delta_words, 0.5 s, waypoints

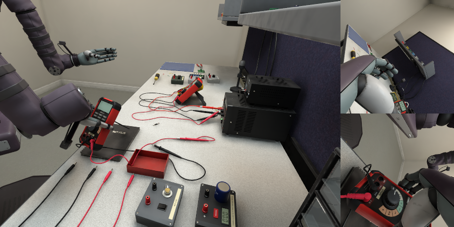R -232 340 544, 37 69 62, -86 0 51, 74, tips 15 -1 140, 21 88 141, 4 88 140, -12 89 136, -27 88 121. L -318 176 954, 94 -12 -31, -30 6 -95, 114, tips 15 24 137, 21 -109 141, 4 -109 141, -13 -110 136, -28 -111 118. Camera 1206, 2 47 88, 100 -3 0

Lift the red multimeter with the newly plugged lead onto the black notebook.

R right 8 down 16 away 8 tipnear 1 ccw 11 close 14t497535497i499481498m500490498r500495500l500497500 L right 1 tipaway 0
